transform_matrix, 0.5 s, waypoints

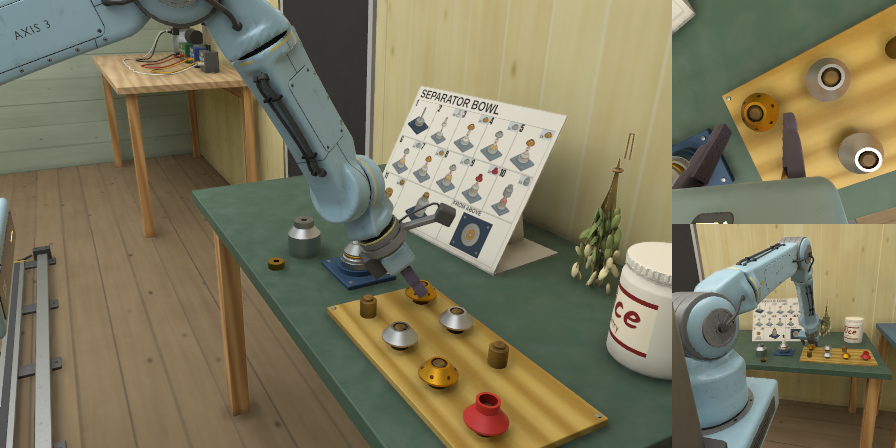R 718 -171 44, 54 -15 -83, -25 -97 1, 63. Base. Camera 287 -787 449, 40 83 -38, 90 -43 0
matrix: 0.801 -0.252 0.543 0.718 -0.205 -0.968 -0.148 -0.171 0.562 0.007 -0.827 0.044; gripper: 0.063
base: 0.000 0.000 0.000

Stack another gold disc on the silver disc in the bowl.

matrix: 0.801 -0.252 0.543 0.727 -0.204 -0.968 -0.148 -0.170 0.563 0.008 -0.827 0.029
